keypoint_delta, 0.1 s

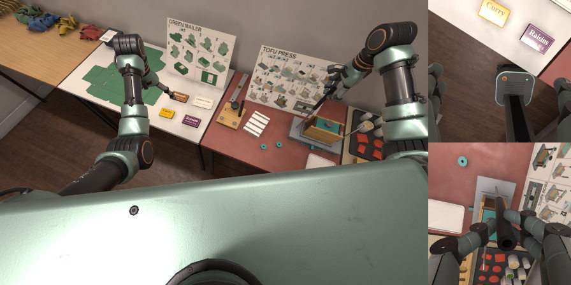R 458 513 428, 1 100 6, 14 -6 99, 6, tips 0 -10 145, 12 13 146, -12 13 146. L -252 567 451, 0 100 0, 99 0 11, 126, tips 0 75 145, 12 -74 147, -12 -74 147. Base. Camera 832, 0 92 39, 100 0 0

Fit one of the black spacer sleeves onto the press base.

R501504500501500505499501494t500514493i500488495m500488495 L500500500 B500500500
